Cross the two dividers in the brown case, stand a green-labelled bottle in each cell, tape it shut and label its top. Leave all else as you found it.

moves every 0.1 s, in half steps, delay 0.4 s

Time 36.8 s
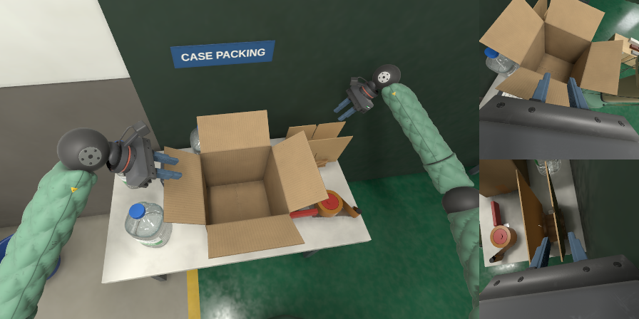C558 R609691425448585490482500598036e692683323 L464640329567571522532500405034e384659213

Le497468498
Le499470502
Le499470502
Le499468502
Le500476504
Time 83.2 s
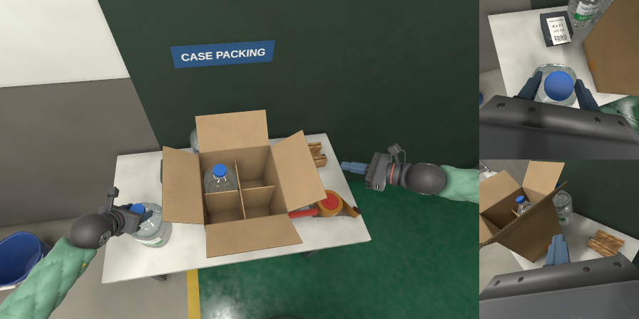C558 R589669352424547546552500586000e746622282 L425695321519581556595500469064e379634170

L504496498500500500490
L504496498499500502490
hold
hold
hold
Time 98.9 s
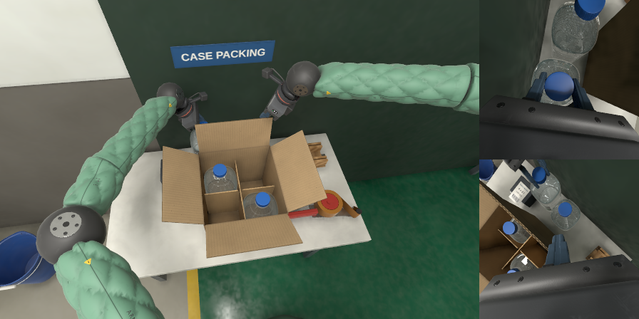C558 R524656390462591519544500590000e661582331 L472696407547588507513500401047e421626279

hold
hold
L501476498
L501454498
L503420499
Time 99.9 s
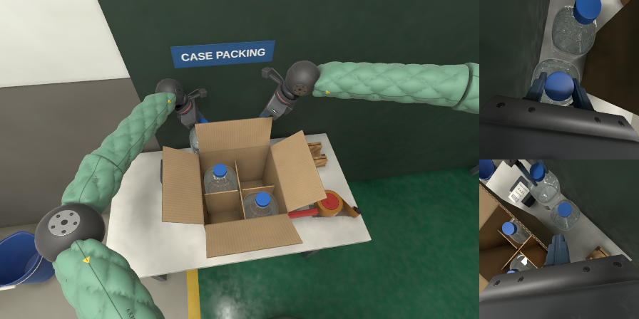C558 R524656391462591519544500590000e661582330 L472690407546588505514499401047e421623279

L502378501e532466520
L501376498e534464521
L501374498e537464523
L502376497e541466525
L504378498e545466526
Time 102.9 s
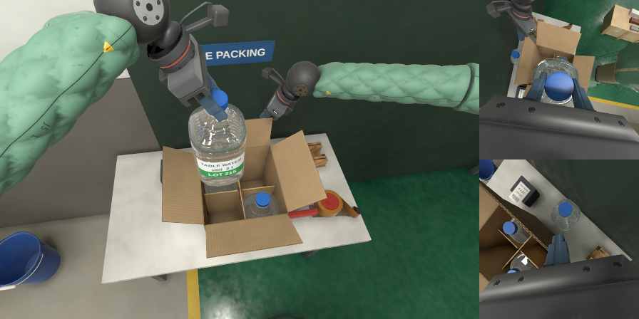C558 R524656390462591519544500590000e661582331 L494589332547588508517500402047e401578227

L500566496e491532511
L500542496e496522514
L500514496499500502500e500510514
Le503504514
hold
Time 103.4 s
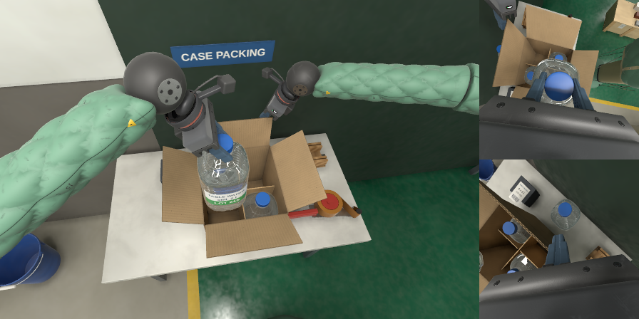C558 R524656391462591519544500590000e661582331 L496613326547588509517501401047e395588222

L501486498
R503502502 L501492498
R500508519 L501512498
R496516540 L499534497e497518512
R494520555 L495550492e492524505
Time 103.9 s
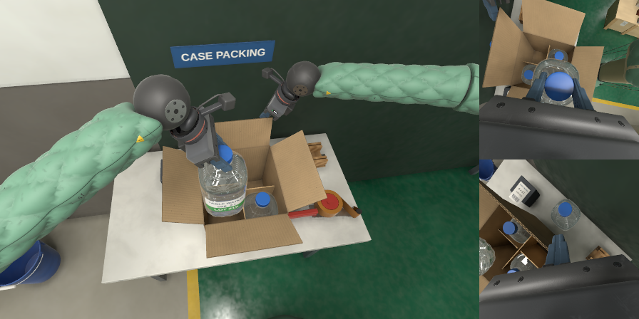C558 R524656390462591519544500590000e661582331 L496621326546588508517500401047e394590222

R494514560 L491556485e490528501
R496478552 L492554486e491528504
R505440534501500503500 L497544489e495524508
R534440495504496509500 L501542491e497524512
R563468459505492515500 L501548494e498524515
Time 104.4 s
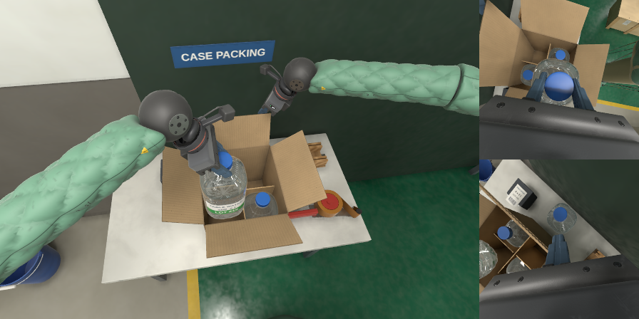C558 R523658398462591519544500590000e657586333 L496630325546588509517501401047e392594222

R577488440506490520500 L504564498e499526521
R579502434506490520500 L504582500e499536525
R574510433504490519500 L500594500e499538525
R570510433504488519500 L496594500e502536527
R572510429504488519500 L496594500e502534527
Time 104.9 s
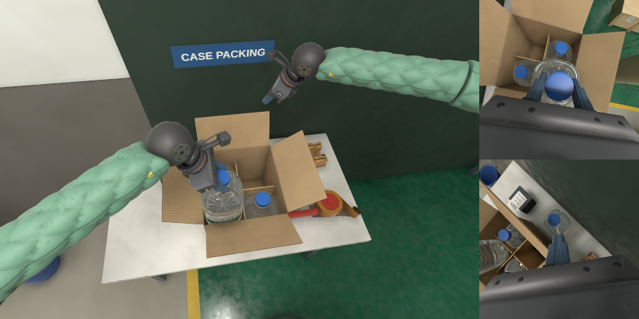C558 R528650402457588519541501591000e665587332 L495648324546588509517501401047e390601221

R575508429506490518500 L499586497e504532528
R577506430504490519500 L502568497e505526526
R577506430504488519500 L500548496e506522525
R579508429504488519500 L499532497e507516523
R579508429504490519500 L499520497e502512515
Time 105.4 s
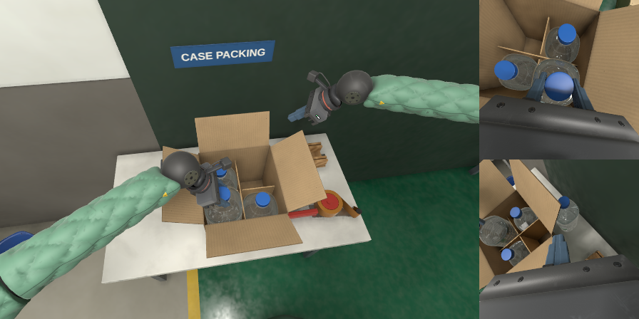C558 R548652384439577518532502595000e698596322 L495676325546588508517500401047e388610224

R577512430504490519500 L499504497e503508514
R573516432504488519500 L501502498498500499519e503504514
R564536439504488519500
R555556449504488519500
R538556465504492517500
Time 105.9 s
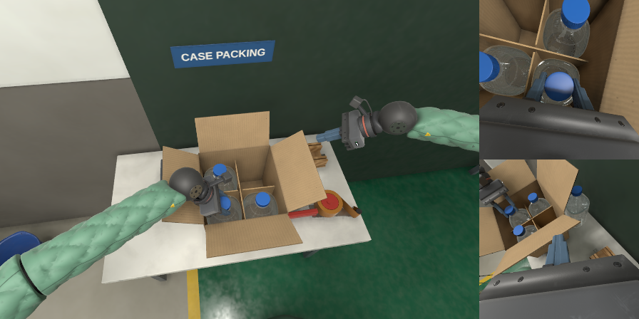C558 R569655365425564516522502597000e726611305 L495693325546588508517501401047e388616227

R525546475503494511500 L498504499
R511524486501496506500
R500506493
hold
hold
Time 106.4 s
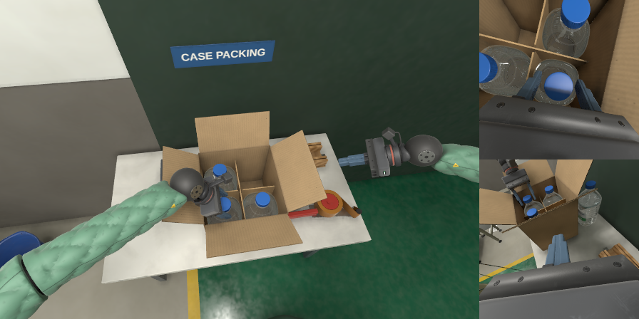C558 R585666351414549511513500599000e744629286 L496693325546588508517500401066e388616228

hold
hold
R497496498 L498496496
L495498497
hold
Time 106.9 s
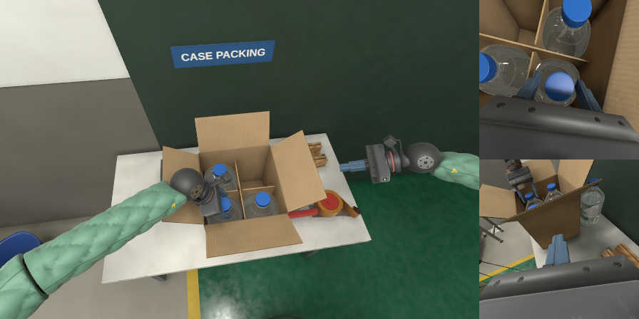C558 R587669349412547510511500599000e746632284 L495693325546588508517500401066e388616228

hold
hold
R492498521501496498510
R485498547501492494527e462492554
R478502573502488489500e448490572
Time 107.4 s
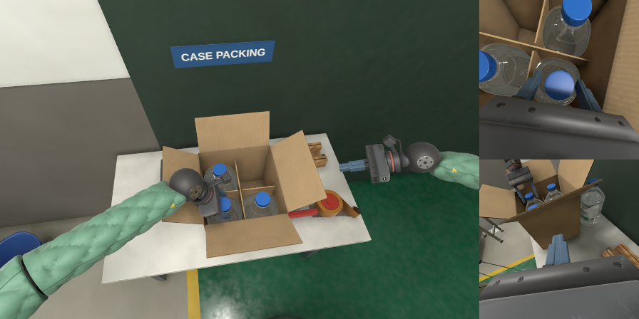C558 R586669349412547510511500599000e746632284 L495694324546588508517500401066e388616227

R475502590503486488535e435488582
R473504596503486488500
R471500595503486488515
R466500592503484488500
R458502590504484486511e406490587 L500496496
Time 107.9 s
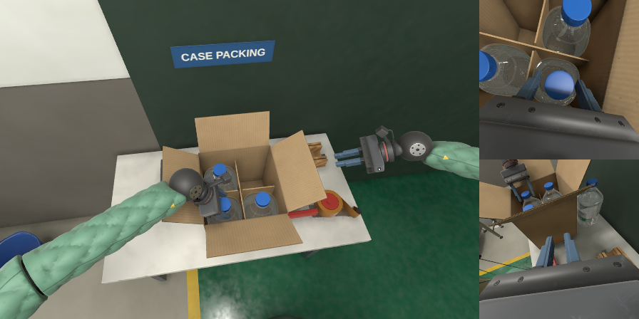C558 R584670359414550505505499600027e740631293 L495693324546588508517500401066e388616227

R447502582504484486500e398484585
R434500572502484485504
R421502562503484483500
R413500549504486486500
R407500536504486486500
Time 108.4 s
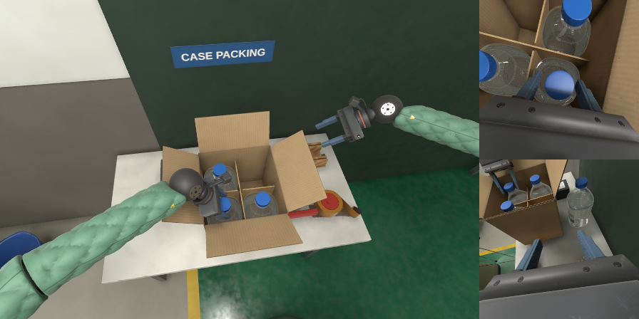C558 R575672385420560494490497599071e720629313 L495693324546588508517500401066e388616227

R405502528504486486500e370492561 L502496497
R403500524503484488500e365490555
R404502522503486488500
R403502524503486488500
R405502524503486488500
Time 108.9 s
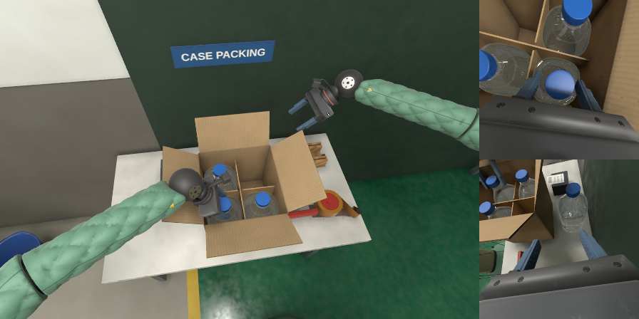C558 R553673402431571483474498597075e691625332 L495694325546588508517500401066e388616227

R420500519504488490500
R442498513504492493500
R472496506502496497500
hold
hold
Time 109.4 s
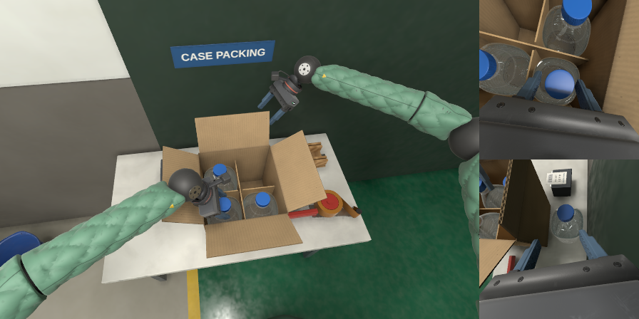C558 R526674409443579476460500592075e657622343 L494694324546588508517500401066e388616227

hold
hold
hold
R503498499
hold
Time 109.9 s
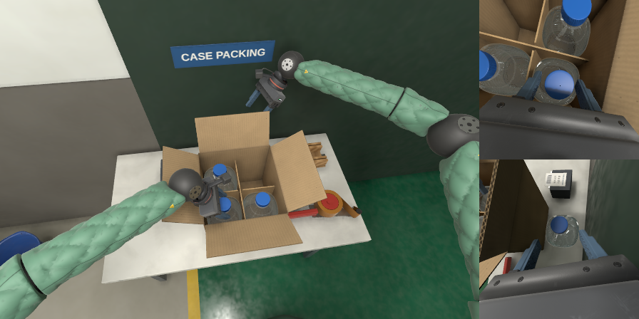C558 R518674411447581474457500590075e646622345 L495693324546588508517500401066e388616227

hold
hold
hold
hold
R493514493
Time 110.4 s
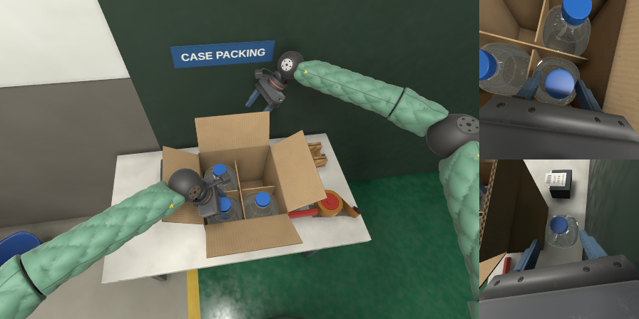C558 R518675411447581474457500590075e646622345 L494694324547588508517500401066e388616227

R480534487500500500497e464524506
R467554482e456532506
R462560478
R465558481500500500497
R469548481502500501492
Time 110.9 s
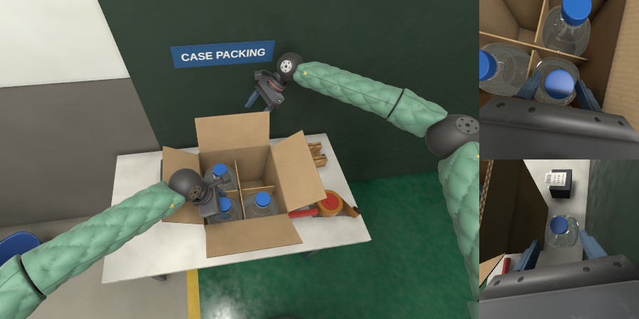C558 R516677410447581474457500590075e646622345 L495693324546588508517500401066e388616227

R476538485
R484526488500500500500
R493510493
hold
hold
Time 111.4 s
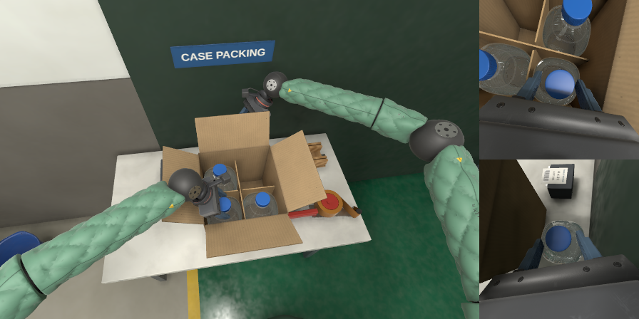C558 R507693406447581475456500590064e639629346 L494694324546588508517500401066e388616227

R504496498500500500460
R503496499500500500460
R503498499500500500460
R501498498502500501490
R501498498502500501490
R501498498500500500490
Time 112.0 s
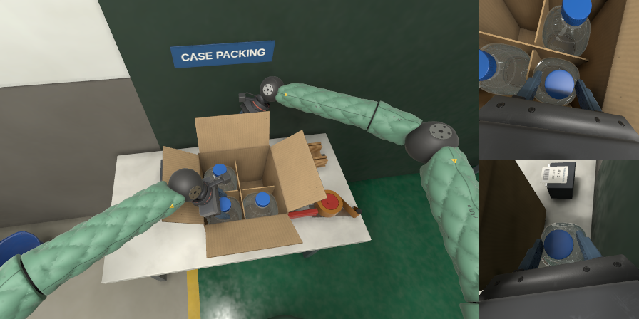C558 R505695405447581474456500590059e637631346 L495693324546588508517500401066e388616227

hold
hold
hold
hold
R512482500
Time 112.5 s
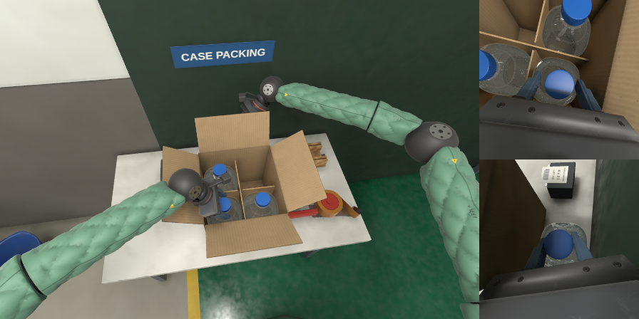C558 R505695405447581474456500590047e637631346 L495694324546588508517500401066e388616227

R527470502
R560468506e530494497
R590468511e550494496
R608464515e558496494
R608468515
R602478514
R598484514
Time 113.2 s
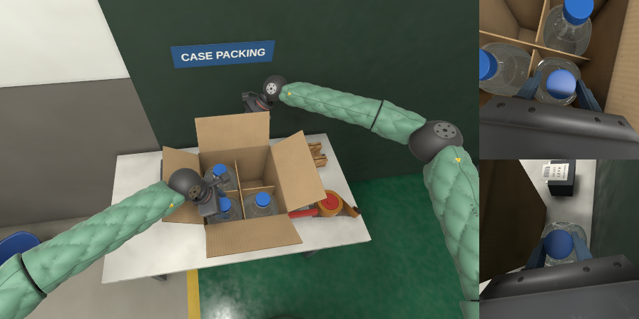C558 R510694406447581474456500590047e642630346 L494694325547588508517499401066e388616227

R586466513
R574438510e531488491
R542404505e508472495
R517378499e487466502
R499370497e475460503
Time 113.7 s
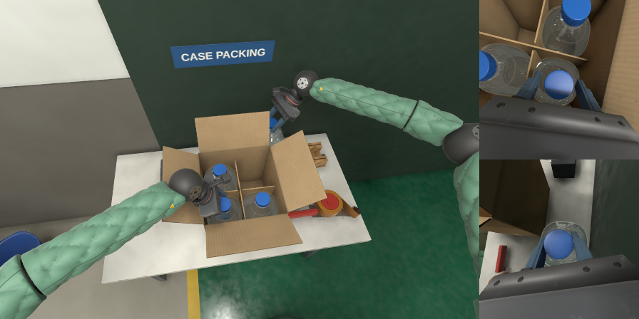C558 R537692410448581475457500590047e664628342 L495693324546588508517500401066e388616226

R499372497e472458504
R501378498e474462500
R503378499e468462502
R503372499e467458500
R506374499501502503500e471460498
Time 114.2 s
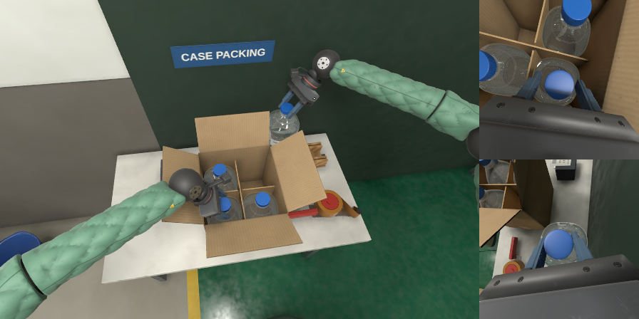C558 R547670412448581474456500590047e671618339 L495693324546588508517500401066e388616226

R506378499502512501500e473458498
R503382499500522500500e479454492
R503386499499530502500e486450489
R503394499501536503500e494456487
R506400499502538501500e494458487
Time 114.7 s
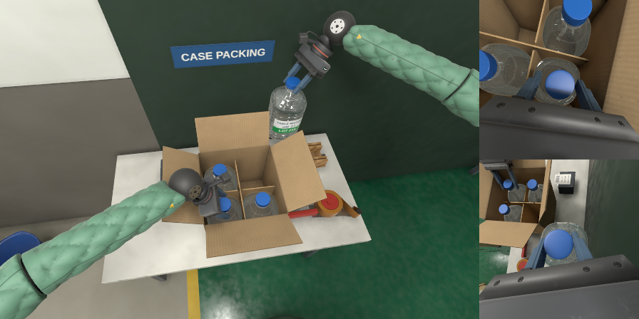C558 R547640412447581475457500590047e669605337 L495694325546588508517500401066e388616226

R502404497502538501500e492452483
R498414487499538502500e492454483
R492422479499538502500e491452480
R486436465499536502500e492452479
R481446458502538501500e493450477
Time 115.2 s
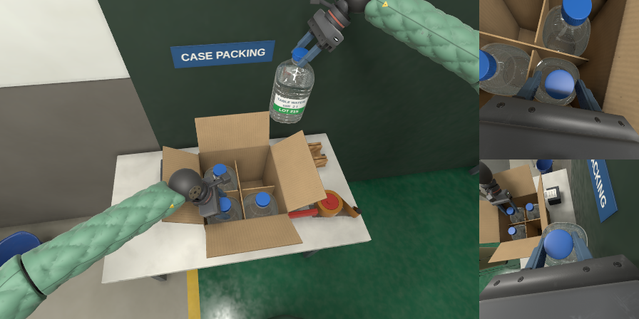C558 R546613412442581491485500599047e671590331 L495694324546588508517500401066e388616226

R476458447502536501500e490452478
R471468440502536501500e485448474
R468478433499538502500e477444472
R468484431499538502500e472442469
R465486427499536502500e465436466
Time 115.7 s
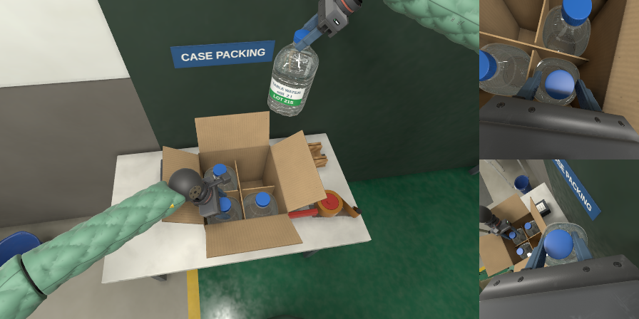C558 R542597406443581512521500598047e674574323 L495693324547588508517500401066e388616226

R465486427500536500500
R468484426502538501500
R468486426502538501500
R467486425500538500500
R468494426500538500500e419436452
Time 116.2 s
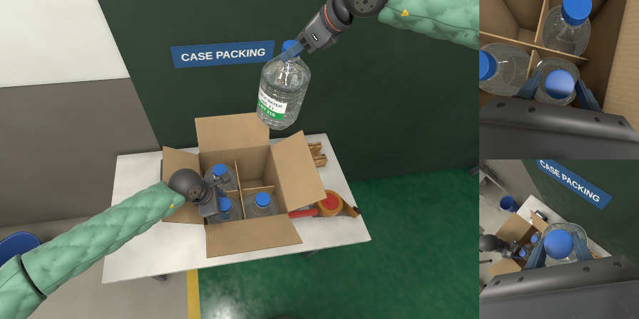C558 R532595389451581531554500584047e672555311 L495694324547588508517500401066e388616227

R472522435500536500500
R479550447502534501500e432482495
R491574469502526501500
R504584490500516500500
R510570499500510500500e467526538
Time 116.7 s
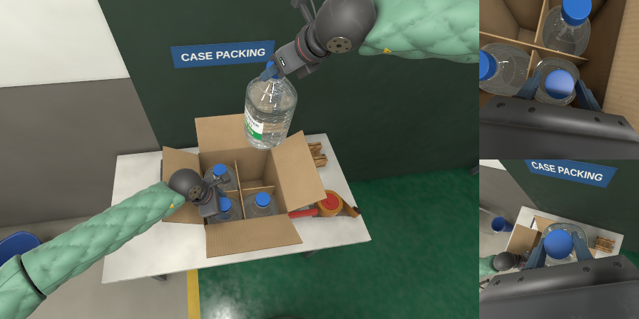C558 R521596369465581547580500560047e658535295 L494694324547588508517500401066e388616227

R508544495503508499500e480536547
R505514492502504501500e488530538
Re487516520
hold
hold
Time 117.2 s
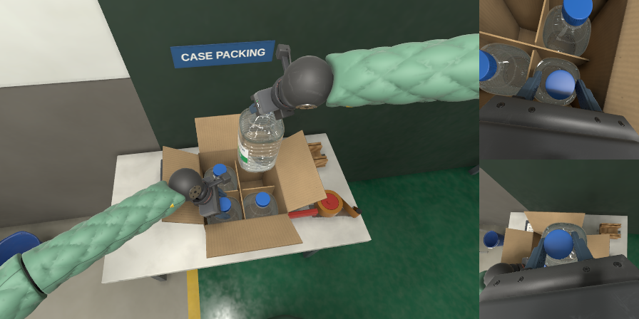C558 R518617363476581553591500541047e647533295 L495694325546588508517500401066e388616228

hold
hold
hold
R507486497
R508484495
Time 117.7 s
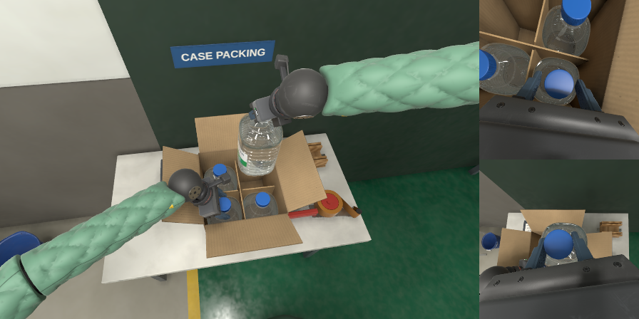C558 R518621362477581554592500540047e647535298 L494693324546588508517500401066e388616227

hold
hold
hold
hold
R500512496
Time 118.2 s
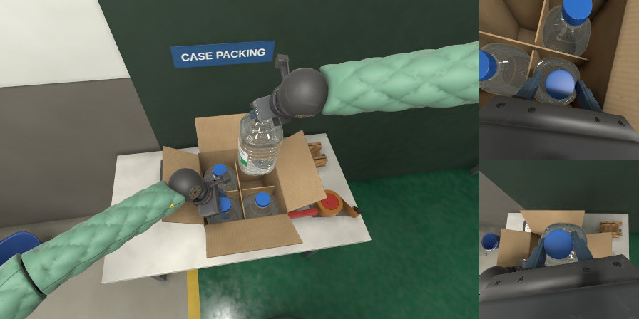C558 R518621363477581554592500540047e648536298 L495694324546588508517500401066e388616227

R499536494e468518525
R503554499e468522529
R508556505e472526530
R513556506e483536539
R512548500e494556555
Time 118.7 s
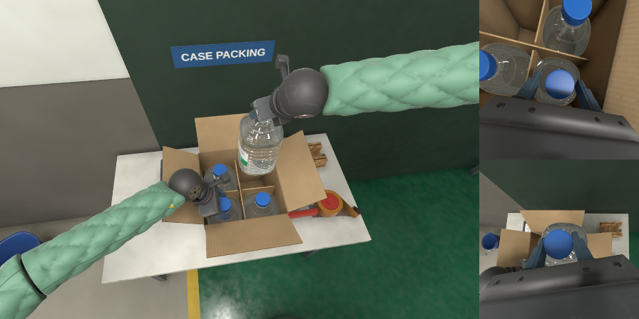C558 R518622363477581554592500540047e647536299 L495694324546588508517500401066e388616227

R508544498
R505550496
R501566494e474558552
R503584492e482578567
R503596495e474576561
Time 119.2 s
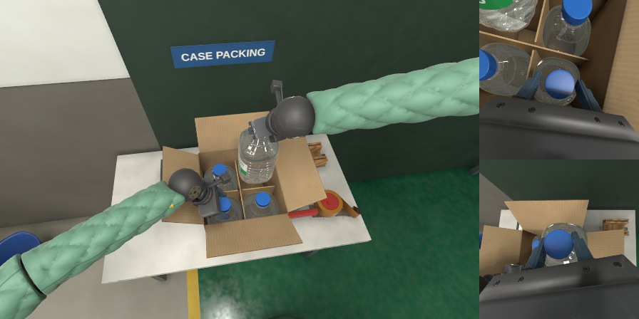C558 R519641365477581554592500539047e645543307 L494694324547588508517500401066e388616227

R505594496e470570552
R504592493e481592561
R504588493
R504570493
R504548493
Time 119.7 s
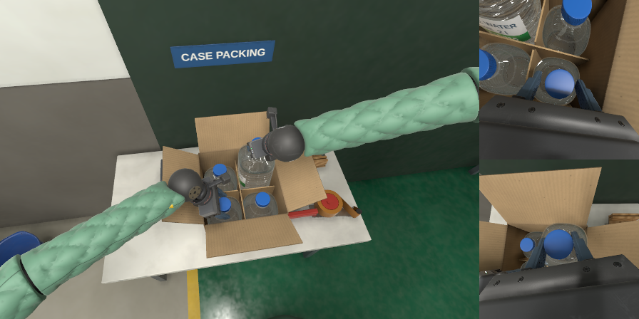C558 R519664365477581554592500540047e642558319 L494694324546588508517500401066e388616227

R504532493e478538520
R503520495e480526513
R503506495e482520510
R502500497500500500519e487512506
hold
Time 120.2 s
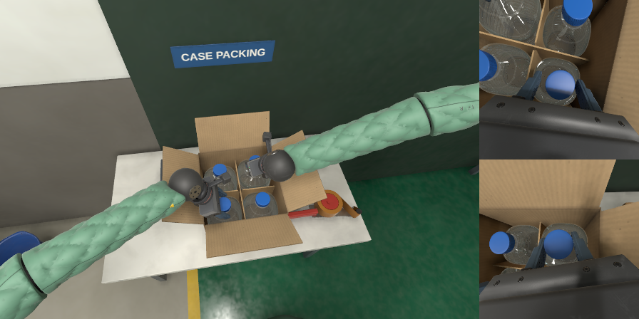C558 R519689365477581554592500540047e639576331 L495694325546588508517500401066e388616227

R503498499
hold
hold
R504500498
hold
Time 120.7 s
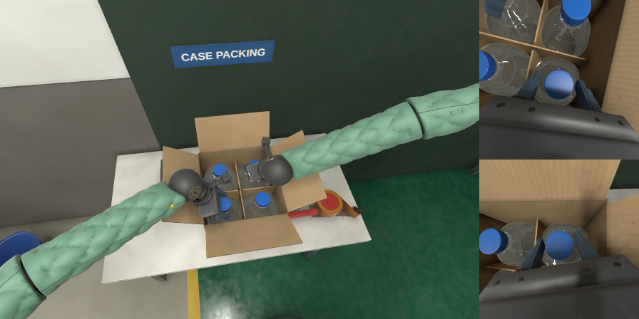C558 R519693364477581554592500540066e637578332 L495693324546588508517500401066e388616227

hold
hold
hold
hold
hold
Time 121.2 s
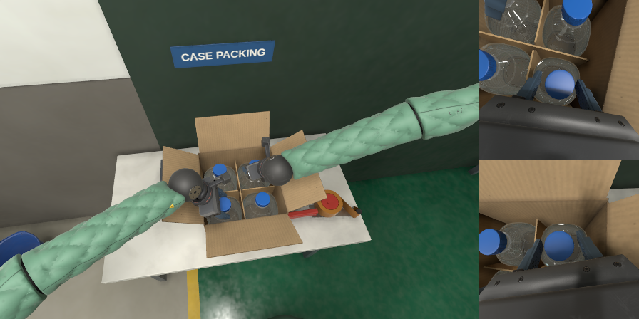C558 R519693364477581554592500540066e637578332 L495694324546588508517500401066e388616227

R500496496
hold
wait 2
R506474490
R511446483500500500491e510476487
R515420476502498501500e522458476
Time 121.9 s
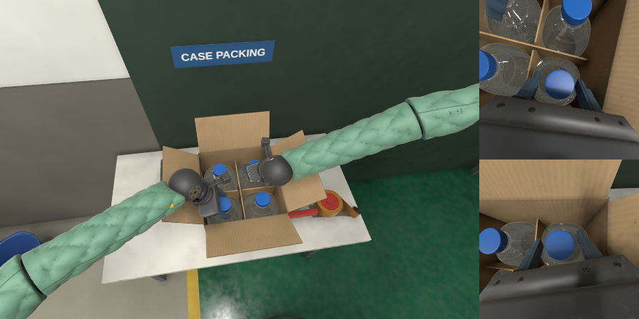C558 R518693364477581554592500540066e637578332 L495694324546588508517500401066e388616227

R520406472502494504460e535454470
R527396479506490506467e555458468
R533398488509484508463e573468470
R551412494511480509500e596484470
R570430494513478510500e612500471
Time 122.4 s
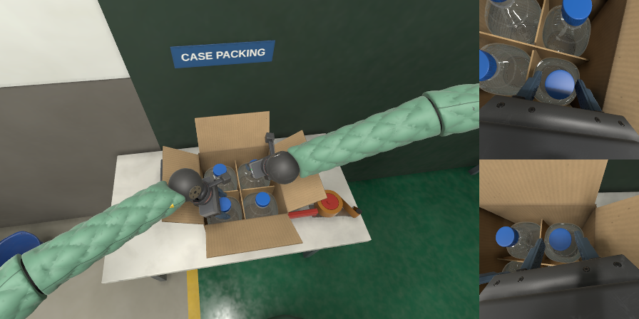C558 R520681360476580554591500541048e641572329 L495694324546588508517500401066e388616227

R587456493513478510500e626520472
R598478490511480512500e635540473
R602492488511480512500e635552469
R602496488513480510500e635558461
R602496488511480509500e634562451
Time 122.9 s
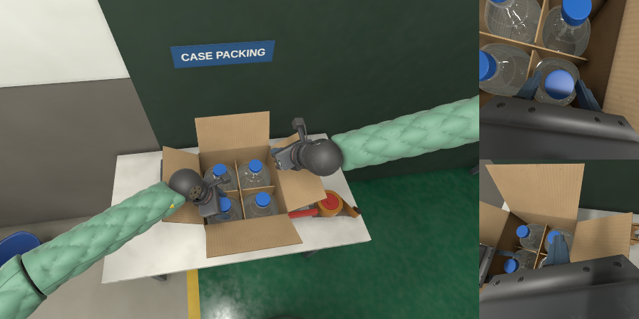C558 R534658358460572556583502556000e666563318 L495694324547588508517500401066e388616227

R603496489511480509500e631566440
R602496488511480509500e623566431
R600502487513480510500e615570425
R589526489511478512500e601584436
R572550491510478511500e582612455
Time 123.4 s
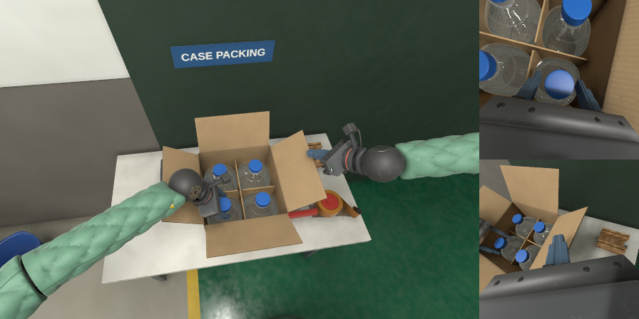C558 R561656355443561554571503571000e705576306 L495694324547588508517500401066e388616227

R551558494509482508500e559616473
R533550497508488505500e541592483
R514526497e513544498
hold
R496496495500500500500
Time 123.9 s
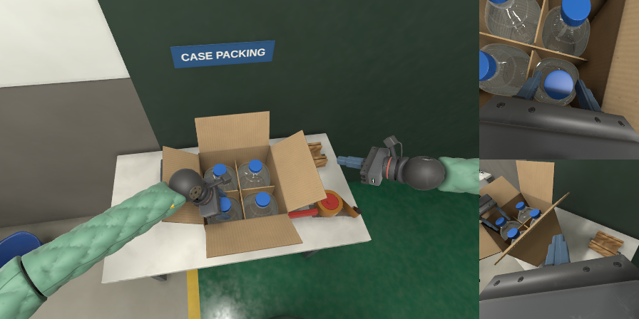C558 R585664352427550547555501584000e737599287 L495693324546588508517500401066e388616227

hold
R496496500500498500500 L499492497
R476502504499492497500e470486538 L492470497
R450508509497486493500e448478564 L484444495502498501488
R422512515495480490500e423464589 L477420495501496498500
